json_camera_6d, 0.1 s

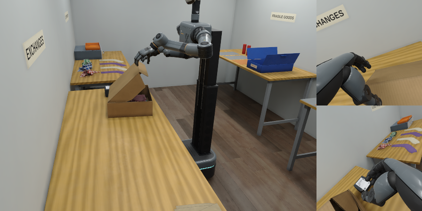R -139 -423 2187, -63 72 -30, -63 -24 74, 26, tips 17 25 123, 25 68 124, 6 68 125, -14 68 121. L -119 -318 1780, -20 78 60, 90 -10 43, 80, tips 16 1 124, 28 -95 125, 6 -95 125, -17 -95 121. Base. Camera 860, 1 -91 -41
{"right": {"position": [-0.139, -0.423, 2.187], "rotation": [-0.456, -0.656, -0.602, -0.628, -0.242, 0.739], "gripper": 0.026, "thumb": [0.017, 0.025, 0.123], "index": [0.025, 0.068, 0.124], "middle": [0.006, 0.068, 0.125], "ring": [-0.014, 0.068, 0.121]}, "left": {"position": [-0.119, -0.318, 1.780], "rotation": [-0.389, -0.624, 0.678, 0.899, -0.097, 0.427], "gripper": 0.080, "thumb": [0.016, 0.001, 0.124], "index": [0.028, -0.095, 0.125], "middle": [0.006, -0.095, 0.125], "ring": [-0.017, -0.095, 0.121]}, "base": [0.000, 0.000, 0.000]}

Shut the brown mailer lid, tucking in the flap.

{"right": {"position": [-0.139, -0.423, 2.186], "rotation": [-0.455, -0.656, -0.602, -0.629, -0.242, 0.739], "gripper": 0.026, "thumb": [0.017, 0.026, 0.123], "index": [0.025, 0.067, 0.124], "middle": [0.006, 0.068, 0.125], "ring": [-0.014, 0.068, 0.121]}, "left": {"position": [-0.127, -0.326, 1.805], "rotation": [-0.336, -0.577, 0.744, 0.932, -0.087, 0.353], "gripper": 0.079, "thumb": [0.016, 0.001, 0.124], "index": [0.028, -0.095, 0.125], "middle": [0.006, -0.095, 0.125], "ring": [-0.017, -0.095, 0.121]}, "base": [0.000, 0.000, 0.000]}
